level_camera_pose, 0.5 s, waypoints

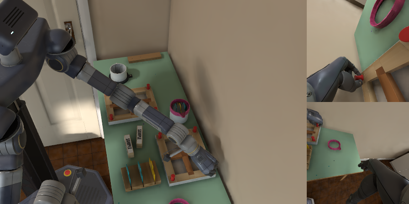R -161 979 363, -4 98 17, 91 11 -41, 96, tips 15 -12 123, 21 106 124, 4 106 125, -13 107 122, -28 104 102. L 261 1123 651, 53 82 23, -46 5 89, 3, tips 12 -34 125, 16 -59 126, 7 -45 63, -10 -43 56, -22 -42 51. Base. Camera 1163, 1 73 68, 100 -2 0
R460745341496598517591511459096t500500500i500500500m500500500r500500500l500500500 L565781413553582523454505589003t500500500i500500500m500500500r500500500l500500500 B500500500

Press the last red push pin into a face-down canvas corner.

L565781413552582523454505589013t502507500i500492499m500500505r500501504l502503504
